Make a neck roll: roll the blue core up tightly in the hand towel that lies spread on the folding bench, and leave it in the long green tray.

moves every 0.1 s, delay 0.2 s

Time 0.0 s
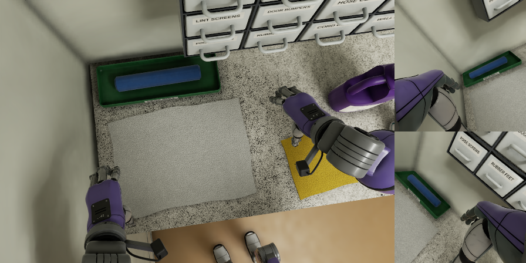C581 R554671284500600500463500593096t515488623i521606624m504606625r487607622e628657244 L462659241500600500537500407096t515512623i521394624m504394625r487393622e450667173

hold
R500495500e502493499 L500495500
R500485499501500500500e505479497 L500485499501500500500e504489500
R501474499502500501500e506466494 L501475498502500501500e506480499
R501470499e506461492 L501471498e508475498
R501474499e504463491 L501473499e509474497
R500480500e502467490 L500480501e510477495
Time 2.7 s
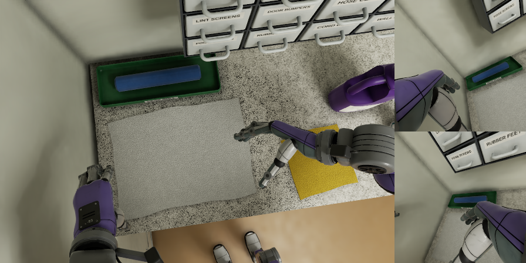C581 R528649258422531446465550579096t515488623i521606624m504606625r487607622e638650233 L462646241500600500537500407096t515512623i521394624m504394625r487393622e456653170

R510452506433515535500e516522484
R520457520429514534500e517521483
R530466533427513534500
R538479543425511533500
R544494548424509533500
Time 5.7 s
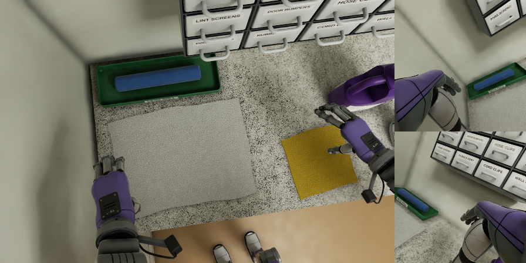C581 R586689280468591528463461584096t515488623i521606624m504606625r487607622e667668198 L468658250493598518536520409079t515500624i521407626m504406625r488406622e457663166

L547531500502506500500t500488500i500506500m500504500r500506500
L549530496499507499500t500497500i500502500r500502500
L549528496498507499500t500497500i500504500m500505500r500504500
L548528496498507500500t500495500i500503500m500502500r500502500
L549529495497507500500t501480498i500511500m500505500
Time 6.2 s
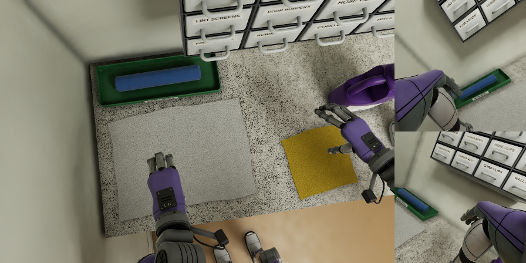C581 R586689280468591528463461584096t515488623i521606624m504606625r487607622e667668198 L491673251494597523526524406062t515490624i521414626m504414625r488414622e465675165

L549528495497507499500t499500500i500500499m500501500
L548527495498507499500t500507500i500499500m500501500e519513506
L549528495498507499500i500496500e520513506
L550528496498507500500t500505500e523514506
L549528496498507500500e525514506
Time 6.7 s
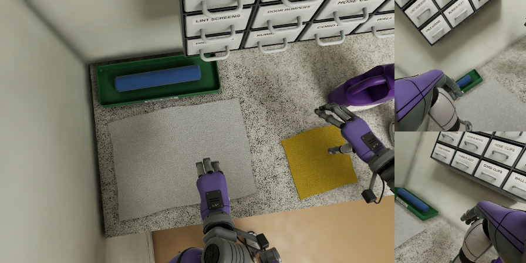C581 R586689280468591528463461584096t515488623i521606624m504606625r487607622e667668198 L517688248497598520514520403057t515489624i521417625m504416625r488416622e475683168

L548527496498507499500e525513505
L546527495497506499500e524512504
L539522496498505500500
L529517497499504500500
L517510498
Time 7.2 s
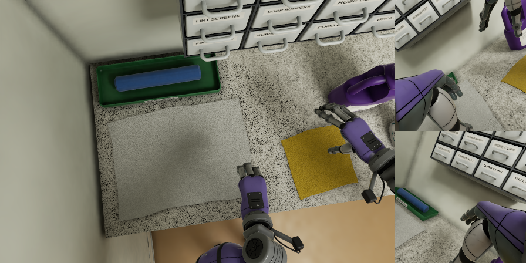C581 R586689280468590528463461584096t515488623i521606624m504606625r487607622e667668198 L541702245499599516503516401059t515490624i521417625m504416625r488416622e488689171

L506504499
hold
hold
hold
B501500506
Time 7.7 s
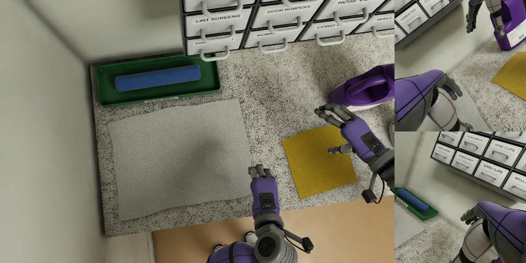C581 R586689280468590528463461584096t515488623i521606624m504606625r487607622e667668198 L546705245499599515502515401059t515490624i521417625m504416625r488416622e491691171

B503500515
L500500501 B505499527
B507499538
B509499549
B510499558
B512499565
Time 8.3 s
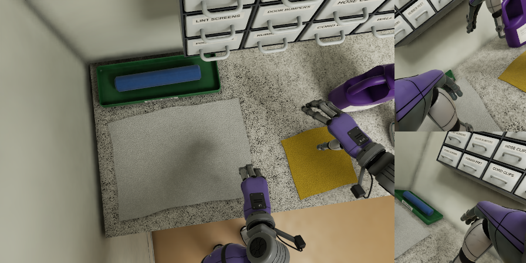C581 R574689284466590525456461581096t515488623i521606624m504606625r487607622e659668211 L536705245498599515510515402059t515490624i521417625m504416625r488416622e487691165

B513499572
B514499577
B514498580
B515498582
B515499583
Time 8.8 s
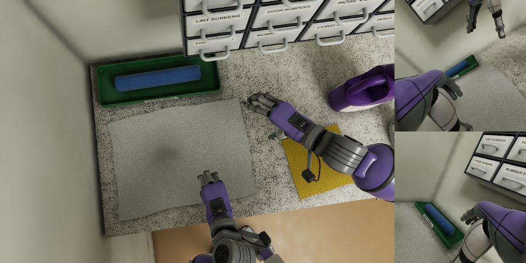C581 R534689288461591516437461567096t515488623i521606624m504606625r487607622e635668240 L508705240494599514534515407059t515490624i521417625m504416625r488416622e480691150

B514499580
B514499577
R500499499500500500500 B513499573
B512499566
R500500500 B510499558
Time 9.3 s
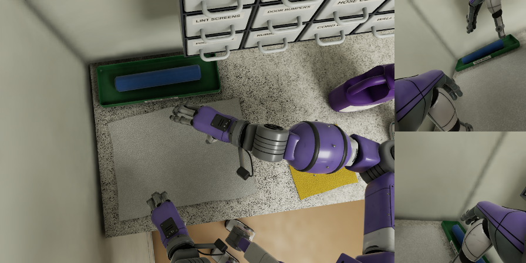C581 R490689279458591504421461547096t515488623i521606624m504606625r487607622e601668262 L478705227491599512560515421059t515490624i521417625m504416625r488416622e478691133

B509499550
B507499540
B505499528
B503500517
hold
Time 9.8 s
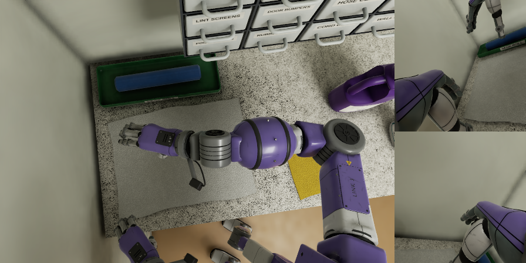C581 R464689268458591496413461531096t515488623i521606624m504606625r487607622e578668271 L462705214489599510573515434059t515490624i521417625m504416625r488416622e479691122

hold
hold
hold
hold
hold
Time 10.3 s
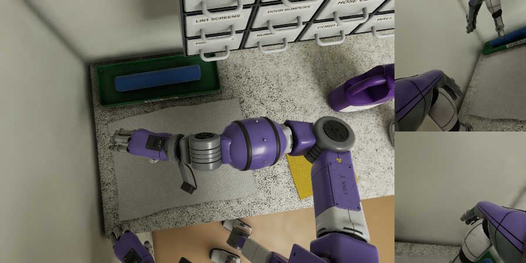C581 R462689266458591495413461530096t515488623i521606624m504606625r487607622e577668271 L461705212488599510574515435059t515490624i521417625m504416625r488416622e479691122

hold
hold
Re498510495
Re496524487
Re493533480
Re490535476
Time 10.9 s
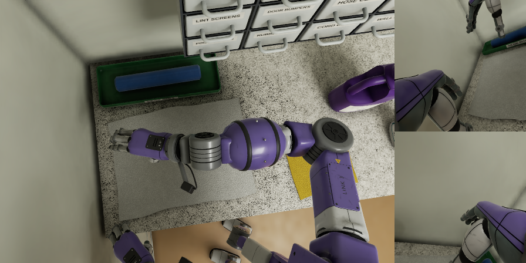C581 R461689266458591495413461530096t515488623i521606624m504606625r487607622e576672269 L461705212488599510574515435059t515490624i521417625m504416625r488416622e479691122

Re487534474
Re485533473
Re482530471
Re480528470
Re481522473
